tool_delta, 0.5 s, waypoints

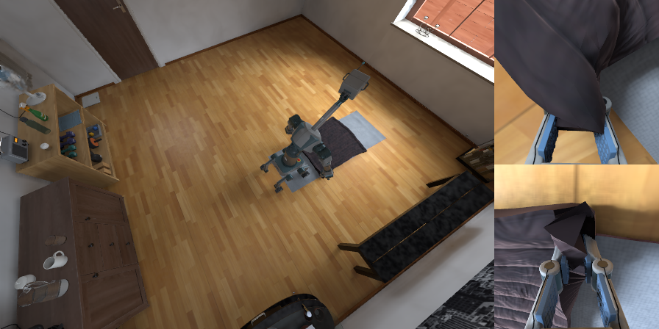R 971 2201 794, 17 98 10, -82 19 -54, 12. L 668 2205 1368, 17 99 -3, -20 0 -98, 9. Base. Camera 2246, -3 91 41, 100 3 0

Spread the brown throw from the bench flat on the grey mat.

R500500500500501500540 L499500499500500500540 B500500500
